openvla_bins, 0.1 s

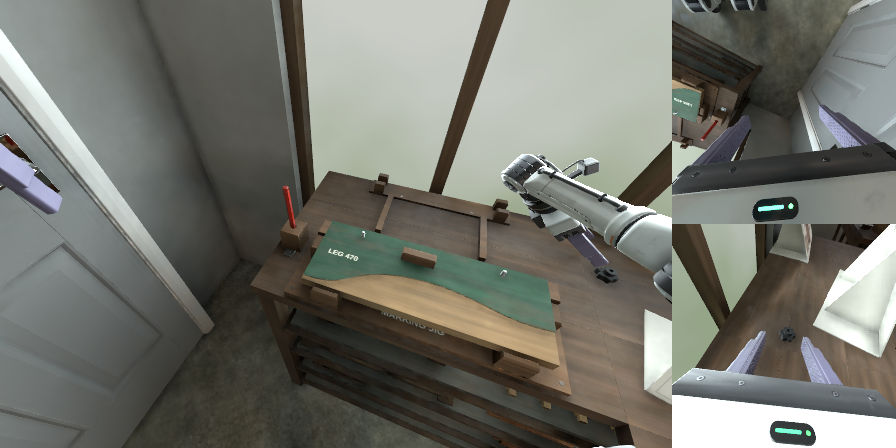R 569 53 615, 76 59 27, -27 66 -70, 66. L -401 -13 307, -2 54 84, -97 21 -16, 128. Base. Head -9 46. Camera 548, 0 -70 -72

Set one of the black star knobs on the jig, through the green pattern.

127 132 128 130 136 128 132 128 128 128 128 128 128 255 128 128 128 128 128
